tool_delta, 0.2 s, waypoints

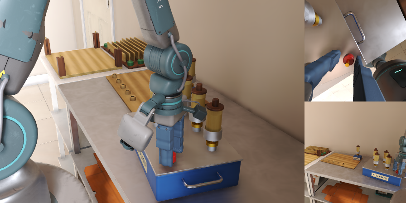R 29 462 661, 0 100 1, -47 1 -88, 41. Base. Camera 572, 0 43 90, 100 1 0

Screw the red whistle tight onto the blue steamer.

R507497500500501445500 B500499500
